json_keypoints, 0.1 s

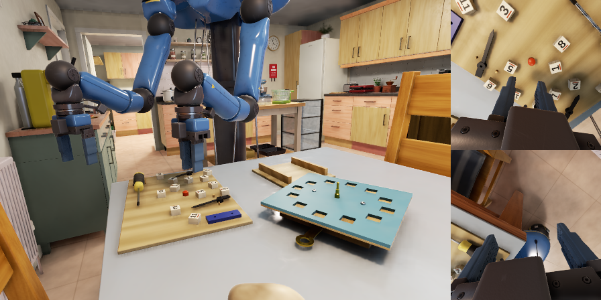R 590 -148 102, 0 0 -100, 0 -100 0, 94. L 505 171 83, 4 0 -100, -30 -95 -1, 32. Base. Camera 1005 506 267, -88 -42 -24, -42 91 -5
{"right": {"points": [590.3, -148.1, 222.5, 590.2, -91.3, 102.4, 590.4, -205.3, 102.6]}, "left": {"points": [500.4, 171.5, 203.4, 497.2, 146.5, 83.2, 512.9, 196.2, 83.8]}, "base": [0.0, 0.0, 0.000]}

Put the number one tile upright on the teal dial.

{"right": {"points": [590.2, -148.0, 222.5, 590.2, -91.1, 102.4, 590.4, -205.1, 102.6]}, "left": {"points": [503.2, 147.8, 201.1, 503.5, 121.3, 81.2, 510.8, 173.0, 81.1]}, "base": [-0.1, 0.0, 0.000]}
